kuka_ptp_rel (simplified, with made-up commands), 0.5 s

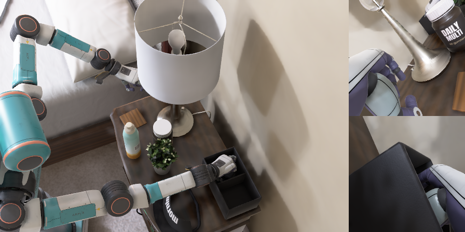R joints 80 -12 -37 16 50 -33 -46, 814 78 43, 38 -1 -92, 60 76 24, 64, tips 14 6 122, 24 85 123, 6 84 123, -8 29 66, -17 31 57. L joints 51 108 -73 115 1 9 83, 448 448 101, 35 -12 -93, -87 32 -37, 14, tips 18 -24 104, 17 -71 105, 6 -36 87, -9 -32 78, -18 -32 70. Torso joints 258. Camera 559 -612 1630, 2 52 -86, 100 -3 1

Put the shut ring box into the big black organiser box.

R: PTP_REL {A1 1.83, A2 5.99, A3 -12.96, A4 13.46, A5 3.15, A6 -6.70, A7 13.91}
R: GRIP(60.7)
R: SET_thumb({thumb_x -0.2, thumb_y 2.2, thumb_z -0.1})
R: SET_ring({ring_x -1.0, ring_y 1.6, ring_z 5.6})
R: SET_little({little_x -0.2, little_y 0.7, little_z 9.4})
L: PTP_REL {A1 0.18, A2 -0.08, A3 -0.26, A4 -0.05, A5 0.03, A6 -0.01, A7 -0.13}
L: GRIP(13.9)
